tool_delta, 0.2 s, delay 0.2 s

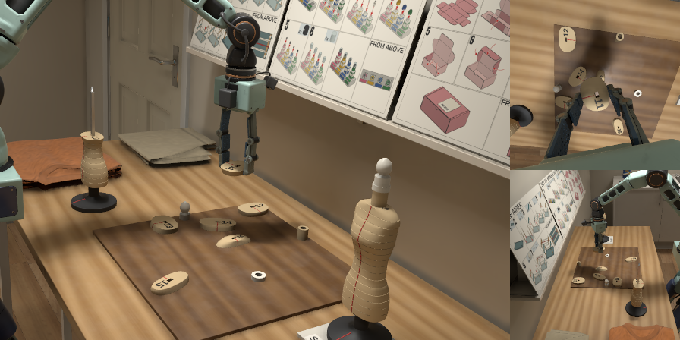R -9 440 1297, 2 100 1, 80 -1 -60, 55. Base. Camera 634, 2 33 94, 100 -7 0

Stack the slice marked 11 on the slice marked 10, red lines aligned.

R480419431501498462496 B500500500
